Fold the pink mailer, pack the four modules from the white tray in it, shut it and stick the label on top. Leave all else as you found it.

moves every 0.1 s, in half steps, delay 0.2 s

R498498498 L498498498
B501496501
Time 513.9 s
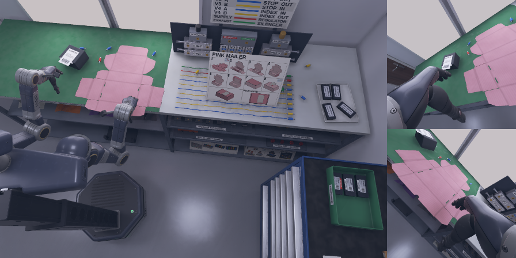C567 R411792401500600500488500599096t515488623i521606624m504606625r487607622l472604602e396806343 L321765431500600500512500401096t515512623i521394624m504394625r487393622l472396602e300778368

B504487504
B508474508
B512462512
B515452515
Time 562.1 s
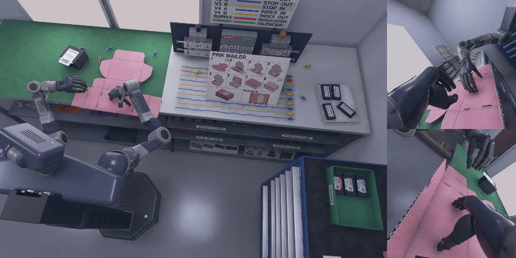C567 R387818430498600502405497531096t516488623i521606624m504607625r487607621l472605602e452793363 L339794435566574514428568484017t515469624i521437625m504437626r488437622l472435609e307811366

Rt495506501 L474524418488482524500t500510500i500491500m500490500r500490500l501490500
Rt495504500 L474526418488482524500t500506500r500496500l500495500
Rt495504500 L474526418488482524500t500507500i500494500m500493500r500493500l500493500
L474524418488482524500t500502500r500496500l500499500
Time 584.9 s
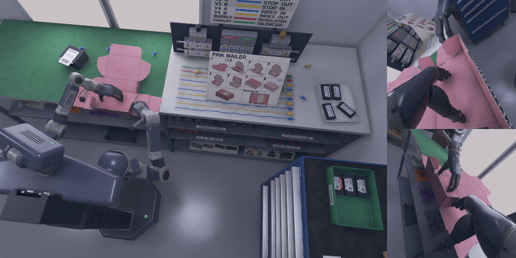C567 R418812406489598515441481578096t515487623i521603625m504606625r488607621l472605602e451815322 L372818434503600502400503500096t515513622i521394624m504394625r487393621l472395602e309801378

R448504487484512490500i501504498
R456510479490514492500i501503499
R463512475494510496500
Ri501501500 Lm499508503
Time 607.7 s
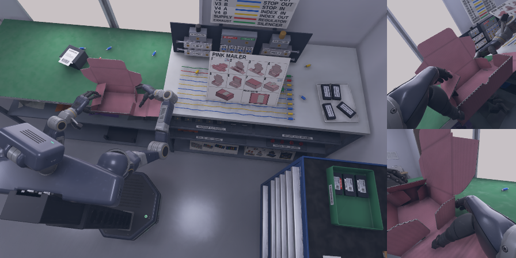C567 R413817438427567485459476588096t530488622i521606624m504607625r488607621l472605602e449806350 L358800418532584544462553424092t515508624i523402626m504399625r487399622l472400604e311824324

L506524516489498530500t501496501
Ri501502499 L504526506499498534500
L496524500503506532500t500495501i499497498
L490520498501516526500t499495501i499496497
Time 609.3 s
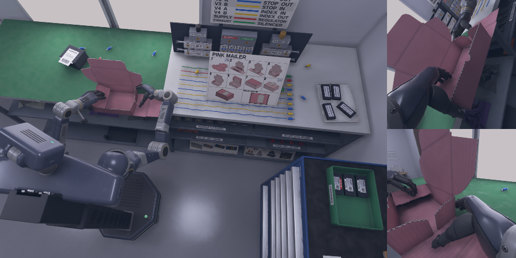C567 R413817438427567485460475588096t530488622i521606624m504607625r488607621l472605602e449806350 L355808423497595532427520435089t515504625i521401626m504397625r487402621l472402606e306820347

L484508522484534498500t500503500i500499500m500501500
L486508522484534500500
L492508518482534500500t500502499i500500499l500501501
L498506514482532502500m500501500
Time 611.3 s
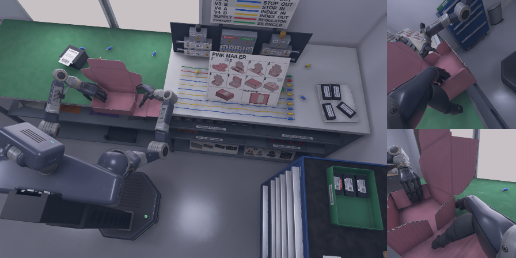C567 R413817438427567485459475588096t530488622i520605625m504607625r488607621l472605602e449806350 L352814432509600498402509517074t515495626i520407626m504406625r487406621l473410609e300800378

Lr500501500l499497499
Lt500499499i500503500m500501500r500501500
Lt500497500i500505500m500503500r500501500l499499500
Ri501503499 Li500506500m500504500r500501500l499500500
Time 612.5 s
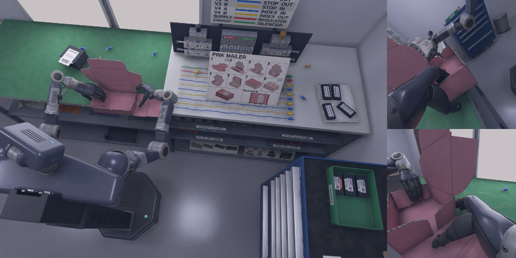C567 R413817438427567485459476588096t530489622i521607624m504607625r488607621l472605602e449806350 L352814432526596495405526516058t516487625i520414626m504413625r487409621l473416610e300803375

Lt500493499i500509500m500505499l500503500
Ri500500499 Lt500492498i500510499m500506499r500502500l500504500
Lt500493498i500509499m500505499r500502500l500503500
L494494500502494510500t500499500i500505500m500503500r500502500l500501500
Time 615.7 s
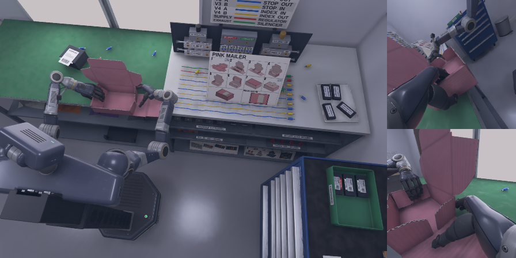C567 R413817438427567485459476588096t530489622i521608623m504607625r488607621l472605602e449806350 L352814432529596495406529516032t516465622i521417626m504417625r487418622l472419609e299803375

Ri501504498 L496490498504492524500t499524504i500496500m500496501r500497500l500496500
L496496500505498528500t499531504i500495500m500496501r500496500
L496500500502502524500t499527503
Li500498500m500498500
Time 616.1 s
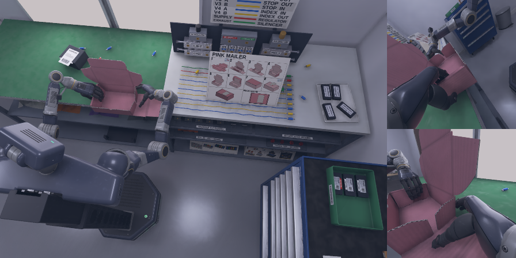C567 R413817438427567485459475588096t530489622i521608623m504607625r488607621l472605602e449806350 L350813432517599498402517512035t515470623i521419625m504419625r488419622l472416609e298803375

L500502500t500494500i500501500m499500500r500509500l500508500
L506504498500502500500t501496500m500501500r500505500l500505500
L508506498500504500500t501487499i500507500m500504500r500501500
L506506498500504500500t502476495i499514499m501508499r500503499l500501500
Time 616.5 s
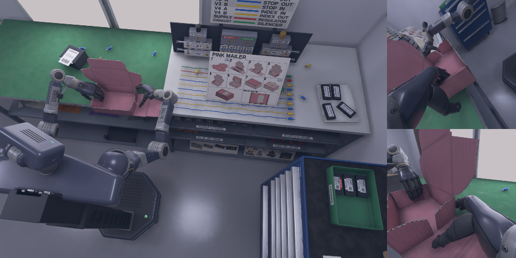C567 R413817438427567485459476588096t530489622i522608623m504607625r488607621l472605602e449806350 L350813432509600499401509513054t515485624i521416625m504416625r487419622l473419610e299801377

L506504498t502473493i499515498m500508498r500504499
Ri500503498 L506502498500502502500t503470489i499519497m500509498r500505499
L504502500i500515497m500506499r500505500
Ri500503498 L502500500500502500500t502478490i500520495m500511498r500504500l500506500
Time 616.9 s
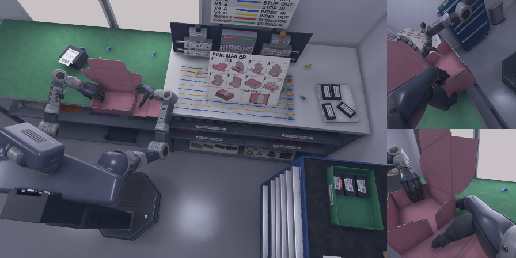C567 R413817438427567485459476588096t530489622i522608623m504607625r488607621l472605602e449806350 L351814432509600499402509516022t517462620i521426625m504424624r487423621l473421609e299801377

Lt502477490i500521495r500504500l500508500
Lt502476489m500510498r500504500l500508500
Lt502475488i499521494m500510498r500504500l500505500
Lt503474487i499521494r500504500l500504500
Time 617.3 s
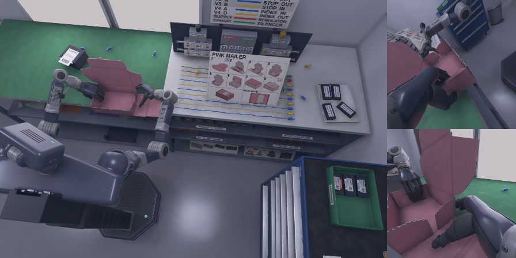C567 R413817438427567485459476588096t530488622i521608623m504607625r488607621l472605602e449806350 L351814432509600499402509517018t517462621i521428625m504429624r487428621l473427609e300800378

L502502500500500494500t503473487m500509499r500504499
L500502500498500482500
L500500500495500474500t503473486i500517495m501506499r500503500l500503500
L502500500495500472500t503475487i500514496m501507498l500504500
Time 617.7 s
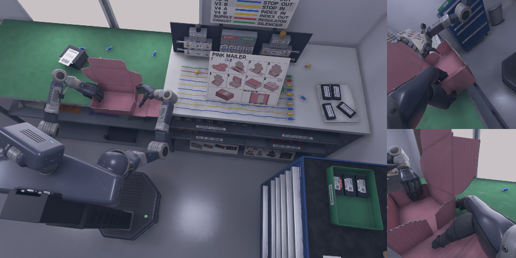C567 R413817438427567485459476588096t530488622i521608623m504607625r488607621l472605602e449806350 L351814432512599498402512517008t517459620i520435624m504435624r487433620l473432609e299801377

L504500498498500478500r500502500l500504500
Li499516495r500503500
L508498498500500496500l500503499
Lr500503500
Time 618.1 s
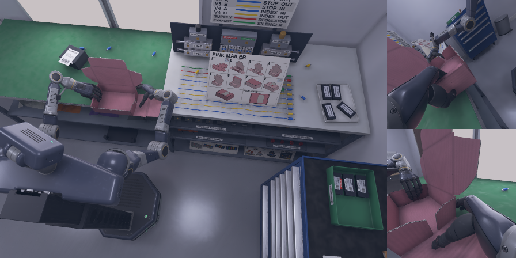C567 R413817438427567485459476588096t529487622i521608623m504607625r488607621l472605602e449806350 L350815432528596496405528516003t517456620i521438624m505438624r487436620l473435610e299803375

hold
L508504500t503475486i500514495r501503499l501501500
Ri501503498 L508514498500500500500
Ri502503498 L508522498500500502500
Ri502503498 L508526498500500504500t502476487
L510532498t503477487i499517493m500507497l500502500
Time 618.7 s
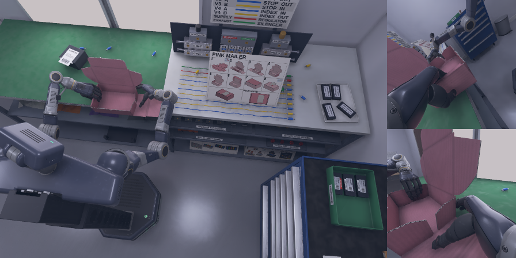C567 R413817438427567485459476588096t529488622i521608623m504607625r488607621l472605602e449806350 L350815432528596496405528516002t517456620i521438624m505438624r488438621l473435609e299803375

L510536498498500504500
L510540498
L510546498496498506500
L510546498
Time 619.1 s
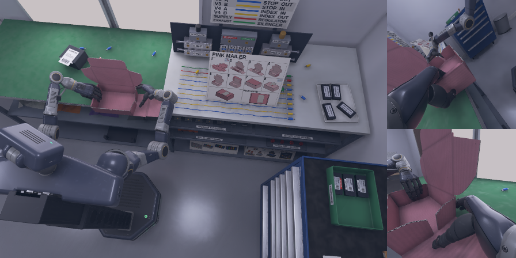C567 R413817438427567485459476588096t528488622i521608623m504607625r488607621l472605602e449806350 L350815432526596497405526517002t517455619i520437624m504438624r488437621l473435609e299803375

L510546498
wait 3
Ri502502498
hold
R498514500i502502499 L510544498496500504500
R516500502 L510542498496504504500
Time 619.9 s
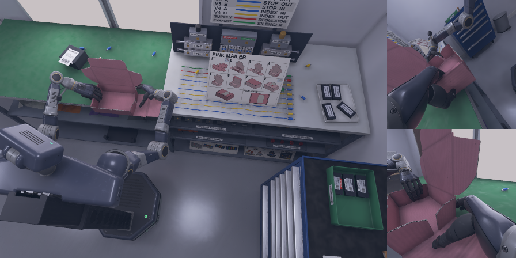C567 R413817437427567485459476588096t528488622i521608623m504607625r488607621l472605602e449806350 L350816432525597498405525517001t517454618i520437624m504437623r488437621l472435609e299803375

R536486503 L510538496494510506500
R558478503i502501499 L510532494496514506500
R570482499t498500499i500501499 L510530494496514506500t502479490m500507498l500502499
R572482493t499498500i499500500 L510528492496510504500
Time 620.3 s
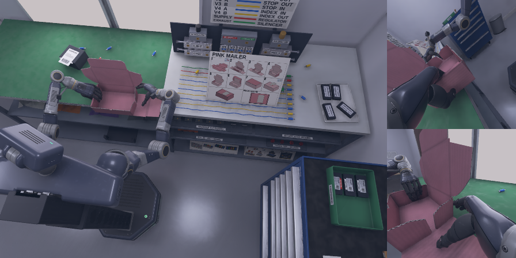C567 R417815438428568485459475588096t517492623i522606624m504607625r488607621l472605602e450805351 L350816432524597496406524522001t518454618i520436624m504437623r488438620l473436609e299802376

R570484487t501499501i498497501m500495500r500496500l500497502
R549490469498510506500t501499502
R523496450496522512500t500505501i499497500r500496500l500498501
R507498438494528516500t499502501i500497500m500495501r500495500l500496502
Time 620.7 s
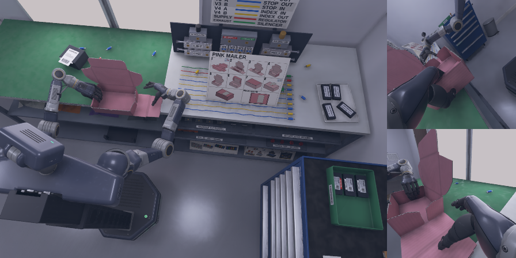C567 R432811436427567487460473588096t515491623i521603625m504604625r488605621l472603603e456801351 L351816432523597494407524527001t518454618i519436624m504438624r488439620l473438608e300800378

R505496438494530516500t499505501i500495500m500494501r500494500l500496502
R505498438494530516500i500496499r500494500l500496502e456548423
R505498438494528516500t500505499i500497498m500496499r500494500l500495502
R505498438494528516500t500508499m500496499r500494500
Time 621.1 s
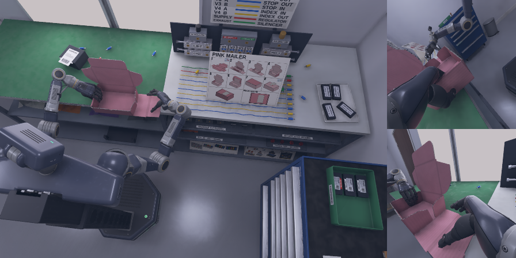C567 R434810423419558502483473595086t515495625i520594627m504598626r488598621l473597606e450813336 L351816432523597494407523527001t518454618i519436624m504438624r488439620l473438608e300800378

R505498438494528516500t500509500i501494499m500493500r500494500l500496501
R505500438494528516500t500504500i500496500r500494500l500495502
R505500438494528516500t500505500i500495500m500492500r499494500l500493501
R505498438492528516500i500496500m500495500r499494500l500493501
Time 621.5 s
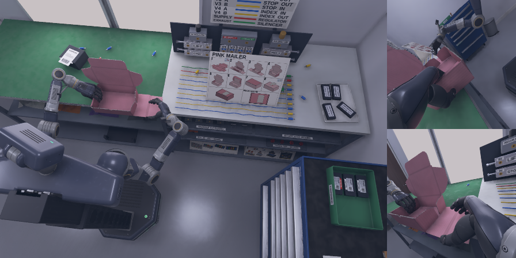C567 R435809410414548519508477597072t515504625i521590625m504592625r488591621l473592608e436821321 L351816432523597494407523527001t518453618i519436624m504438624r488439620l473438608e300800378

R505498438494526516500t500506500i500493500m500492500r500494500
R505498438494528514500t500509500i500495500m500495500r500495500l499496500
R503502440494526514500t500504500i500495500m500495500r500495500l499496500
R499522462496516510500t500503500i500496500m500495500r500495500l500497500
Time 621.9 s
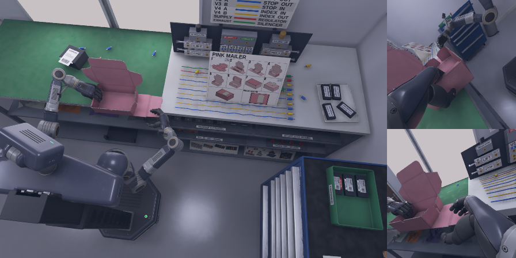C567 R435808397415539536532483593060t515509625i521583626m504584625r487584621l473584609e418824312 L351816432523597494407523527001t518453618i519436624m504438624r488439620l473438608e300800378

R496546490t500499500i500499500m500499500
R494558504t500510499i500495500m500498500
R492560506t500502500i500498500m500499500
R492560506t500508499i500495499m500496499
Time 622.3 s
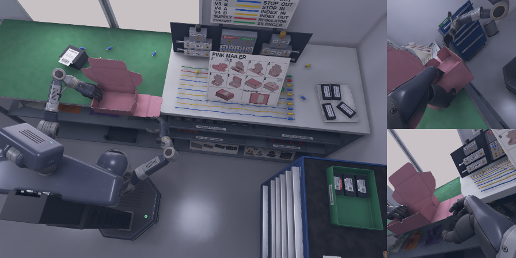C567 R435814391417535544542487590052t515513625i521579626m504579625r487578621l473581609e404823308 L351816432523597494407524527001t518453618i519436624m504438624r488439620l473438608e300800378

R494558504t500498500i500501500m500499500
R496538502
hold
hold
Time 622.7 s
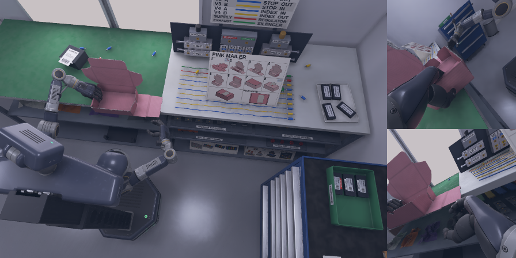C567 R433826392417535543542487590043t515518624i521576625m504577625r487578621l473581609e401822306 L351816432523597494407523527001t518453618i519436624m504438624r488439620l473438608e300800378

hold
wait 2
R502498500
R502498498
hold
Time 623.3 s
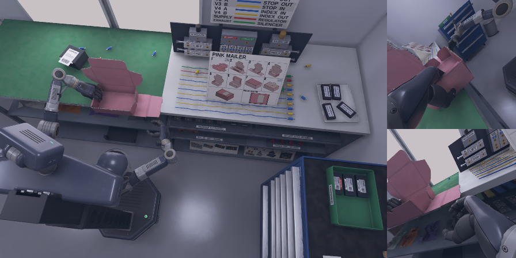C567 R433827392417535543542487590046t515516624i521578626m504578625r487578621l473581609e401822306 L351816432523597494407523527001t518453618i519436624m504438624r488439620l473438608e300800378

hold
hold
R502500518
R505498536
R505498544
